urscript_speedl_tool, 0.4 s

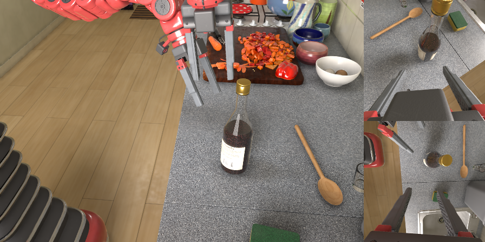R 55 304 548, 12 99 0, 97 -12 -20, 54. L 59 443 687, 39 84 -38, -54 -13 -83, 80. Camera 616, -1 61 79, 100 1 0

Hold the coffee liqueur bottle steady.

speedl(in_tool([0.110, 0.015, 0.048, -0.03, 0.01, 1.16]), a=5) # right
rq_move(83) # right
speedl(in_tool([0.009, 0.055, 0.088, 0.27, 0.77, 0.06]), a=5) # left
rq_move(0) # left
